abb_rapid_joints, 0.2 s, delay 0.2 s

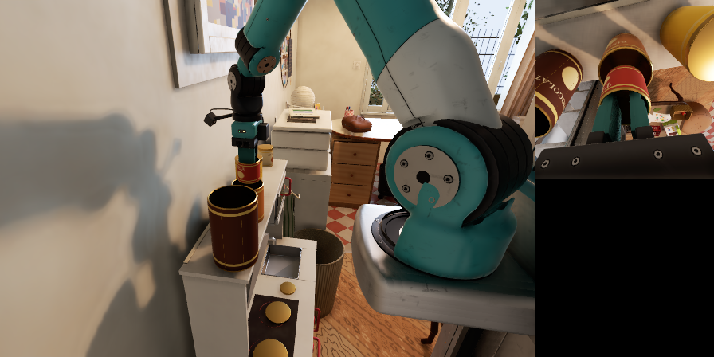R joints 45 33 109 0 38 -45, 540 -413 168, 1 0 -100, 0 -100 0, 15. Torso joints 893. Camera 377 211 421, 16 -89 -43, -98 -18 0
MoveAbsJ [45.4,33.0,109.3,-0.3,37.5,-45.3], vmax, fine, tool0;
g_MoveTo 14.6;
Set_torso [892.9];

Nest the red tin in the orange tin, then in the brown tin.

MoveAbsJ [45.1,36.0,108.7,-0.3,35.1,-45.0], vmax, fine, tool0;
g_MoveTo 21.0;
